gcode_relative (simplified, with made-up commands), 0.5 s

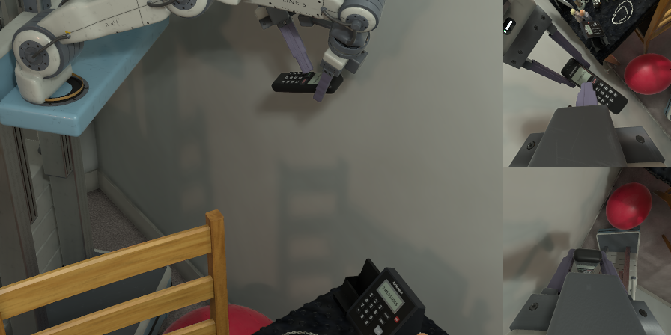R 807 -104 380, -23 43 -87, -35 -87 -34, 46. L 762 -84 405, 54 -20 -82, -84 -24 -49, 0. Camera 949 -1368 1085, -18 79 -58, 97 24 3

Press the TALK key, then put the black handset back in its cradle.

T1 G91 G1 X0.0 Y0.0 Z0.0 A0.0 B0.0 C0.0 S35.6
T2 G91 G1 X3.7 Y1.2 Z-7.9
